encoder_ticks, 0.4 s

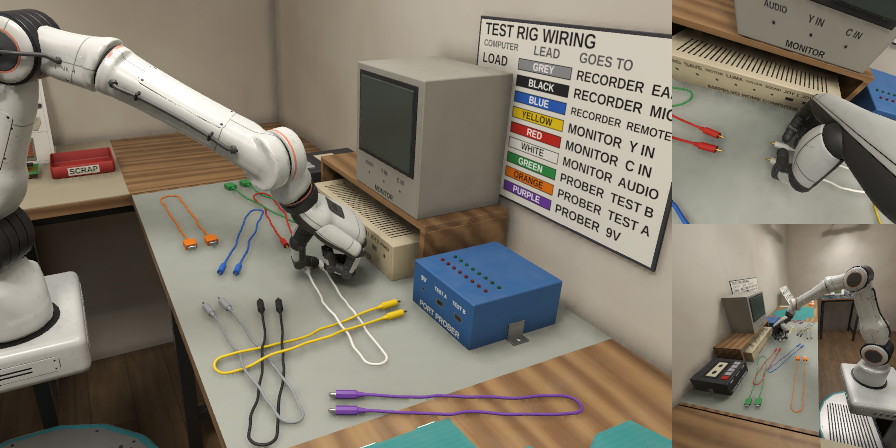R joints 33 17 101 21 52 -51, 610 -208 1, -8 33 -94, 97 -19 -15, 4, tips 25 48 154, 25 85 156, 9 62 105, -14 57 94, -30 55 85. Torso joints 355. Base. Camera 223 -1093 519, 39 83 -40, 90 -43 0
2425,2245,3198,2292,2641,1473,4,25,48,154,25,85,156,9,62,105,-14,57,94,-30,55,85,355,0,0,2048

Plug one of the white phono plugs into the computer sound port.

2426,2245,3203,2299,2636,1468,0,24,52,155,25,80,156,9,62,105,-14,58,93,-29,55,85,355,0,0,2048
